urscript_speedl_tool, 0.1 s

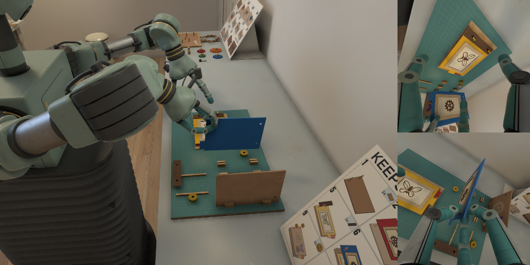R 23 458 620, 70 70 11, 11 4 -99, 1, tips 0 -11 146, 5 5 146, -5 5 145. L -22 491 815, 36 92 -16, 31 4 95, 140, tips 0 78 147, 68 -40 147, -66 -38 147. Base. Camera 626, -1 62 79, 100 2 0

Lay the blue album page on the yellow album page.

speedl(in_tool([-0.086, -0.075, -0.104, 1.09, -0.33, -0.03]), a=5) # right
rq_move(223) # right
set_thumb([0.000, 0.000, 0.000]) # right
set_index([-0.020, 0.019, -0.020]) # right
set_middle([0.011, 0.008, -0.020]) # right
speedl(in_tool([-0.059, -0.102, -0.097, 0.39, -0.67, 0.62]), a=5) # left
rq_move(0) # left
set_thumb([0.000, 0.027, -0.006]) # left
set_index([0.000, 0.000, 0.000]) # left
set_middle([0.000, 0.000, 0.000]) # left
set_base([0.000, 0.000, 0.00])
